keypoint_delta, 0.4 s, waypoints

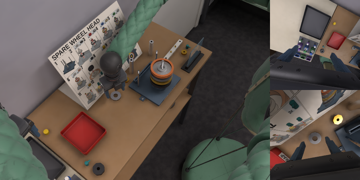R -101 999 626, 0 100 0, 85 0 53, 68. L -331 717 251, 0 100 0, 47 0 88, 110. Camera 1903, -1 84 54, 100 1 0

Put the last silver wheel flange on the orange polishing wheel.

R500527499503499502495500498 L500500500
